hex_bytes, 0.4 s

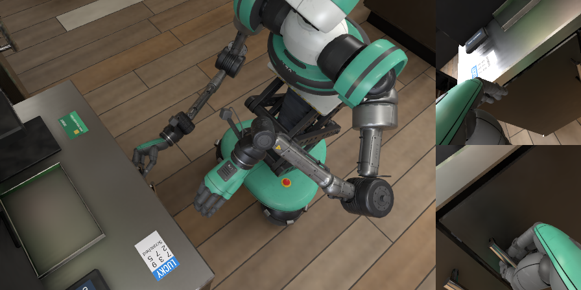R -195 959 462, -11 31 -94, -99 -1 12, 0, tips 14 42 123, 20 50 123, 5 50 124, -13 56 123, -28 51 109. L 35 776 334, 0 100 0, 78 0 62, 96, tips 15 12 123, 21 -106 124, 4 -106 125, -12 -107 122, -28 -104 102. Camera 1654, 4 85 52, 100 -5 0

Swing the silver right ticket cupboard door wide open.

73566058D88082E7E1FFF80080080080080080080080080080080080080080080080980080280080080200080080080080080080080080D80080080D800800800800
